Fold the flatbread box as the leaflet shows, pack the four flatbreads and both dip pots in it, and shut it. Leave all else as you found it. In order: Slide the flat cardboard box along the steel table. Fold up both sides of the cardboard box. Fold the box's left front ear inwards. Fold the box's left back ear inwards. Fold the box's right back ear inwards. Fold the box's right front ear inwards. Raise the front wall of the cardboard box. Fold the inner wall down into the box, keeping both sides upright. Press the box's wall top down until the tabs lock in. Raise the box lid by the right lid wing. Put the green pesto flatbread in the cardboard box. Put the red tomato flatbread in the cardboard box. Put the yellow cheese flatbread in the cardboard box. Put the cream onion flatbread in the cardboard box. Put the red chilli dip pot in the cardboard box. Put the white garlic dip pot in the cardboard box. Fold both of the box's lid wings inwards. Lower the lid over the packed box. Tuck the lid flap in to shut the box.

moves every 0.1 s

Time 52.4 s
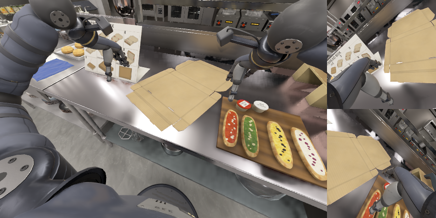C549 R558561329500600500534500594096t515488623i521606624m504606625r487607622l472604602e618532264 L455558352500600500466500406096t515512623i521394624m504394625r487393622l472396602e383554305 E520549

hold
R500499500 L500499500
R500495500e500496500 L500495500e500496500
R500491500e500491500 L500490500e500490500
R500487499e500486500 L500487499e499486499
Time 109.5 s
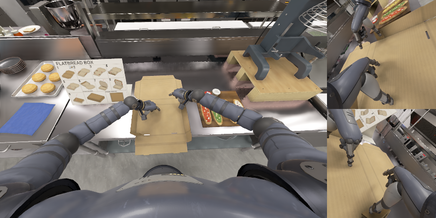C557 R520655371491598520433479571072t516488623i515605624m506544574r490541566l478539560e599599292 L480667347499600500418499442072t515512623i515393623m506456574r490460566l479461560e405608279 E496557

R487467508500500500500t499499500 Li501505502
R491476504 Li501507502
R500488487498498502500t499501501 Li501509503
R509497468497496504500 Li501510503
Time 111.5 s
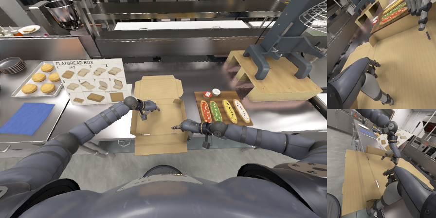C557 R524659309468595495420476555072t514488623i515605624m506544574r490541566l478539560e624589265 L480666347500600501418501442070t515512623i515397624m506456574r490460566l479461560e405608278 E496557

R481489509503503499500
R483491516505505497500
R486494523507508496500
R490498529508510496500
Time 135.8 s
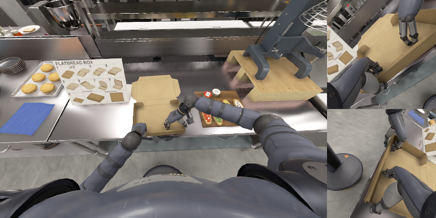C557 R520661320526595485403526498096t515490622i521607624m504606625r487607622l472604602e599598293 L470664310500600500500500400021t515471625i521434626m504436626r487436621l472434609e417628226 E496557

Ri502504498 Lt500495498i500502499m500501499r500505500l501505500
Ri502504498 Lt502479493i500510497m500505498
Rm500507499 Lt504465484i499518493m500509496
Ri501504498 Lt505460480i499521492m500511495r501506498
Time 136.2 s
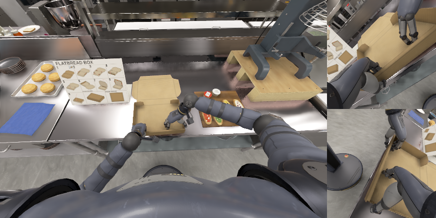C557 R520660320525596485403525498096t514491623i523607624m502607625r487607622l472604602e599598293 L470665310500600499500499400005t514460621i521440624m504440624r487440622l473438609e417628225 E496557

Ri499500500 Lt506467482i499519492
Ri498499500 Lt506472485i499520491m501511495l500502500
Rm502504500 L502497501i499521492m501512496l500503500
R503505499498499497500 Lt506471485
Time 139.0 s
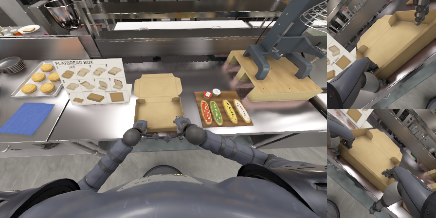C557 R520650311500600500478500598096t515488623i521605625m504607626r487607622l472604602e601616260 L471665314500600500494500400002t514459622i517441624m503442625r488443620l473444610e417628230 E496557

R500500500500500500500
hold
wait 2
L500500499
L500500498
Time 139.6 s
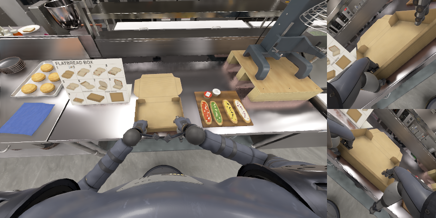C557 R520650311500600500479500598096t515488623i521605625m504607626r487607622l472604602e601616260 L471665314500600500494500400002t515460622i520441625m503443625r488443620l473444610e417628229 E496557

hold
hold
Lt504469484m502512493r499502500
hold
Rm500496500r500499500
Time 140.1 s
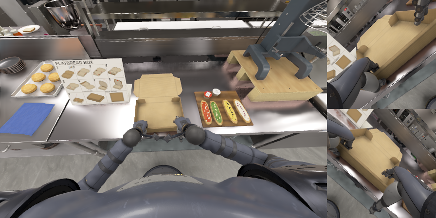C557 R520650311500600500478500598096t515488623i521605625m504607626r487607622l472604602e601616260 L471665314500600500494500400003t515460622i520441625m504443624r487444621l473444610e417628229 E496557

Ri498501500m500478496r500484501l500496502
Ri496501499m501451481r500454492l502473506
Ri495501499m502446458r502438464l506442492
Rm502463456r503453447l507441464
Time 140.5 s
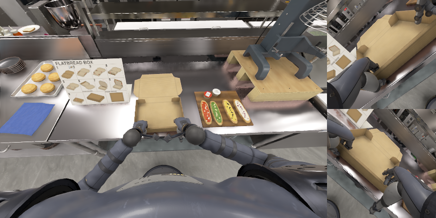C557 R520650311500600500478500598083t515488623i518605624m504568614r487573619l473586608e601616260 L471665314500600500494500400003t515460623i520441625m504443624r487444621l473444610e417628229 E496557

Ri498500500r502481456l505466454
Rm501497489l501494468
Rm500500496l500501489
R500501500r500500498
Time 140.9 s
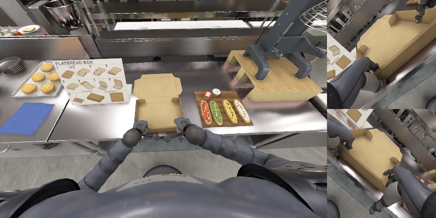C557 R520650311500600500478500598072t515488623i515606624m506543576r490540568l478539563e601616260 L471665314500600500494500400003t515460623i520441625m504443624r487444621l473444610e417628229 E496557

R499506501500499500500l500500498 Lt504470484r501503499
R499513503l500500498e501498501
R498518505500498500500
R498521505l501500499
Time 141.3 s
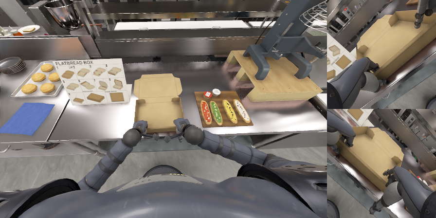C557 R520656312500600500477500597072t515488623i515606624m506544575r490540566l478539561e601616260 L471665314500600500494500400003t515460623i520441625m504443624r488444621l473444610e417628229 E496557

R499519503
R499515500
R500514499l500500499 L500499500
R501518498m500500502
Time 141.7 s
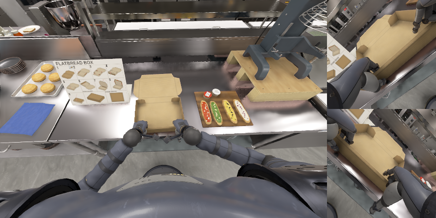C557 R519660314499600502476498597071t515488623i515606624m506543571r490540566l479539560e601617260 L471665314500600500494500400003t515460623i520441625m504443624r488444621l473444610e417628230 E496557

R501521497
R501524496m500500505
R501525495m500500506
R502526494m499501509
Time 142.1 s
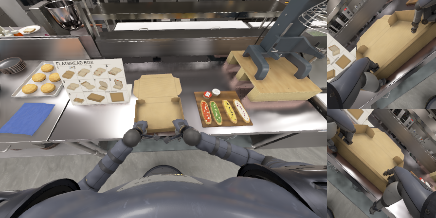C557 R519661316499600505476495597071t515488623i515606624m507543568r490540566l479539560e600617259 L471666314500600500494500400003t515460623i520441625m504443624r488444621l473444610e417628230 E496557

Rm499501510
Rm499502511
Rm499502512
Rm499502513
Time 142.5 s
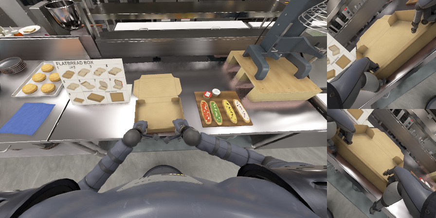C557 R519661316499600506476494597071t515488623i515606624m506543568r490540566l479539560e601617259 L471665315500600500494500400003t515460622i520441625m504442624r488444621l473444610e417628230 E496557

Rt500502501i500498501m500502510 Lt503471485
R501517494493498499500t501510501i500490501m500501507
R501507494493497499500t500512501i500488501m500501505
R501491496495496499500t500513501i500488500
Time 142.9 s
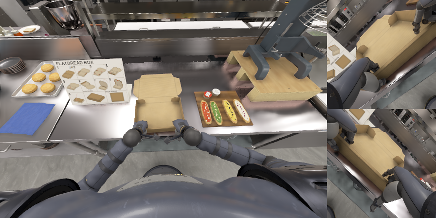C557 R519660314500600503475497597059t515495624i515596625m507543572r490540566l479539560e601616259 L471665314500600500494500400003t515460623i520441625m504442624r488444621l473444610e417628230 E496557

R500474498496495500500i500487489e506491514
R500466500498494500500i500486484e508489517
R502473500499492500500t500500497i501491484 L500501498
R509483506501486500500t500504493i500498492 L500501493
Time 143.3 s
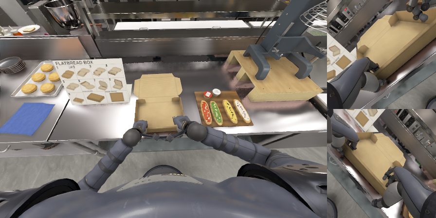C557 R519649313500600500466500594042t515504625i516578610m506543574r490540566l479539560e604612264 L471664314500600500494500400003t515460623i520441625m504442624r488444621l473444610e417628229 E496557

R519491514502479500500t500510486i500500498 L501501488500501500500
R528496522503472500500t501512490i500498500 L502501483500502500500
R533498526504468501500t501513500i501491498m500500498r500501498l500500498 L503500479500502500500
R532498526505470502500t500497503i500500499m500501500r500501500l501500500 L503500479e493496487
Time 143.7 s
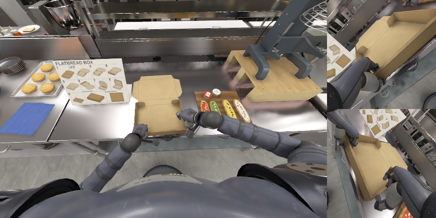C557 R530647321500600504431496573027t516517614i516575607m506543574r490540566l479539559e620594267 L472665307500600500492500400003t516460623i520441625m504443624r488444621l473444610e415627223 E496557

R529498524506473502500t500499493i500503500l500500501e522456508 L502500482500501500500e494496489
R526498524506475501500t500497491m500500501r500500501l500500501e514463511 L501500485500502500500
R523499526506477501500e507475510 L501500487t502472486i500524488r500503499
R521500527506479502500t500500497 L500501489
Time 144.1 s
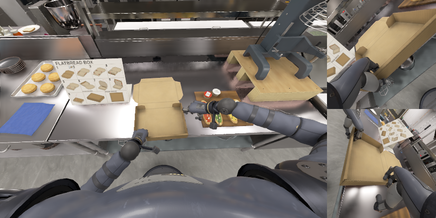C557 R542646333495599512409490541031t516515608i516578607m506544574r490541566l478539560e627579271 L473664300500600500490500400003t516460623i520441625m504443624r488445621l473444610e413626219 E496557

R515500530506486502500 L501501492
R506499533506493503500 L501503494501501500500
R499502540507498504500 L500504497503501501500
R496505548508502504500 L499506497503500501500
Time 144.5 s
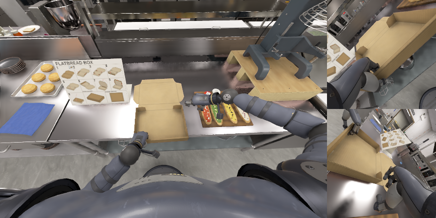C557 R545646349488597521405482527030t516516607i516578607m506544574r490541566l478539560e623581277 L473665298500600503490503401003t516460623i521441625m504443624r487445621l473444610e412625216 E496557

R495508556508506504500 L500507497503500500500
R495510561509507504500 L500508497503500500500
R495511562509507505500e467522525 L500508498
R495511561508508505500
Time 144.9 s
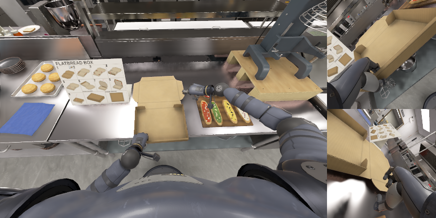C557 R543650375484593534410472533030t516516607i516578607m506544574r490541566l478539560e611591287 L473667297500600508490507401003t516460623i521441625m504443624r488445621l473444610e412624213 E496557

R495510556508508504500 Lt501470485i499523489m500511494
R495510548507507503500
R496508536505506502500 L499505498
R497505524504504501500
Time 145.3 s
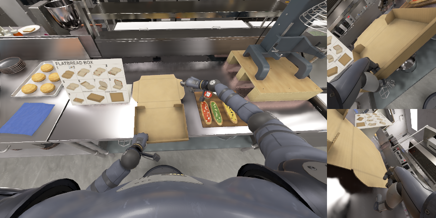C557 R541654397483588544415464539030t516516607i516578607m506544574r490541566l478539560e594599296 L473667297500600508490508401003t515461623i520442624m503444624r487446621l473444610e412624213 E496557

R499502513
R500501504501501500500 L499505499
R500500500
L499505499499500501500
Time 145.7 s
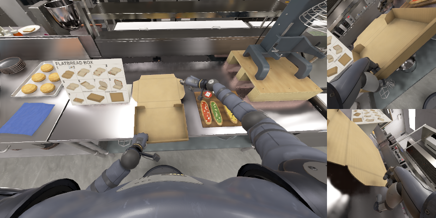C557 R541654400483587546416463540030t516516607i516578607m506544574r490541566l478539560e590599297 L473667297500600508490508401003t515461623i520442624m503444624r487446621l473444610e412624213 E496557

hold
hold
hold
R498506500500499500500
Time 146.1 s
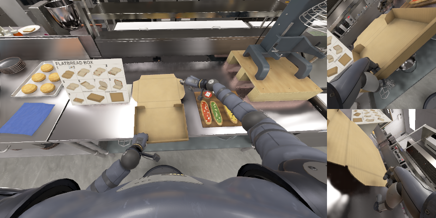C557 R541654400483587546416463540030t516516607i516578607m506544574r490541566l478539560e590599297 L473667297500600508490508401003t515461623i520442624m503444624r487446621l473444610e412624213 E496557

R496513499
R493517497500498500500
R491517497
R488511499
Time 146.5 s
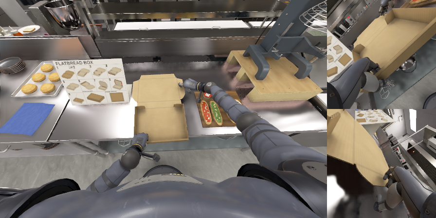C557 R538660399482587546415463538030t516516607i516578607m506544574r490541566l478539560e585602298 L473667297500600508490508401003t515461623i520442624m503444624r487446621l473444610e412624213 E496557

R485505501
R482501502
R481500502
R485498501e497498505
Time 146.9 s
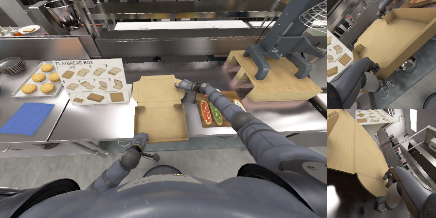C557 R531662399482587546415463538030t516516607i516578607m506544574r490541566l478539560e581603299 L473667297500600508490508401003t515461623i520442624m503444624r487446621l473444610e412624213 E496557

R492497500
R498496499
R499495497 L499503499498500501500m501510495
R499494498 L499501500497500500500
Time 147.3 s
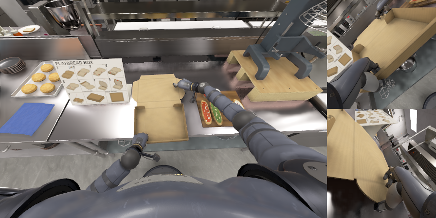C557 R529660399482587546415463538030t516516607i516578607m506544574r490541566l478539560e583602299 L473667297500600507490507401003t515461623i520442624m503444624r487446621l473444610e412624213 E496557

R499495499 L499498501496500500500
R499495500501499501500 L499496501495500501500
R500496500502500501500 L500495502496500500500
R501496500503500500500 L501497503
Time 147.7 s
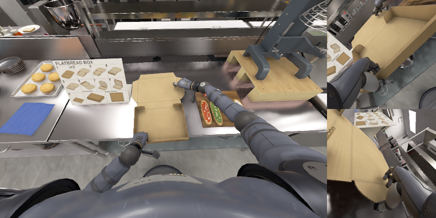C557 R528658398481586547416461537030t516516607i516578607m506544574r490541566l478539560e585602298 L473665297501600501490501400003t515461623i520442624m503444624r488446620l473444610e412625216 E496557

R502495501504500500500t500499500 L501498504499500500500
R504495503505501501500 L503499507
R507495506507502501500 L506500511
R510495509509502500500 L508500515500499501500
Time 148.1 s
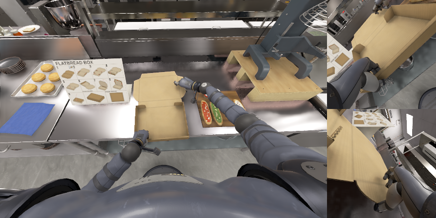C557 R531655401481582554416458535031t515515607i516578607m506544574r490541566l478539560e585604296 L474665300501600501490501400003t515461623i520442624m503444624r488446620l473444610e414626219 E496557

R512495510511502500500 L510500517t501468484
R513495511511503501500t500501500 L510500519500499500500
R513495511511503501500 L510500518499499500500
R512496510510502500500 L510500516
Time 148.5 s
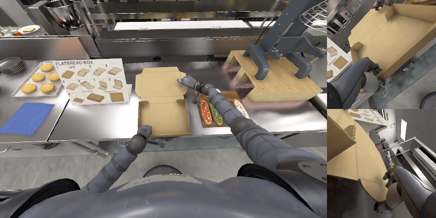C557 R536652406482572567418452530031t515515607i516578607m506544574r490541566l478539560e581608294 L479665308500600500492500400003t514462624i519443624m503445623r488446620l473444610e421629226 E496557

R511497509509502500500 L509500516500499500500t502466482m502507496
R508499507507502500500t501501499 L507500512
R505499504504502500500 L504500507
R502499501502501500500t502500499
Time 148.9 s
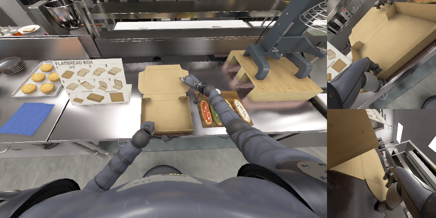C557 R540651409484564575419449527030t515516607i516578607m506544574r490541566l478539560e578610293 L481665313500600500493500400003t514462624i520443624m505444623r488446620l473444610e425631230 E496557

R499499500
L500500500
hold
Lt501474488i500516493m500506497
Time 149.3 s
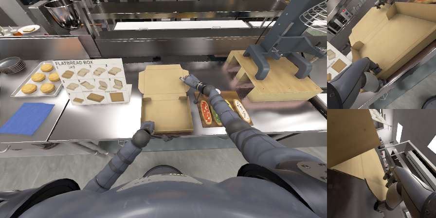C557 R541651410484564575419448527030t516516607i516578607m506544574r490541566l478539560e578610294 L482665313500600500493500400003t514462624i520443624m505444623r488446620l473444610e425631230 E496557

L500499500t500491497i500505498m500502499r500501500
L500498500t500501500i500499500m500499500r500499500l500499500
L500495501t500502500i500498500m500498500r500498500l500497500
L500493502t500502500i500497500m500497500r500496500l500496500
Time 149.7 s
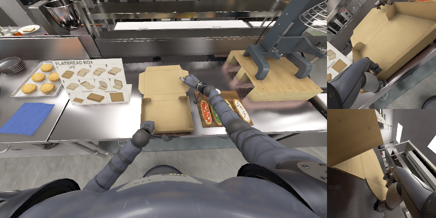C557 R540651410484564575419448527030t516516607i516578607m506544574r490541566l478539560e578610294 L482664313500600500493500400008t514466624i519442624m505443624r487445620l473442609e425631231 E496557

L500489502499501501500t500502499i500496500m500496500r500495500l500495500
L501485502498502501500t501513500i501485501m500487501r500490500l498485500e500500512
L502477504496505500500t501524499i501478501m500484501r500480501l499483501e499500521
L502473505493508501500t501526500i501473501m500474501r500474501l499475499e501499528
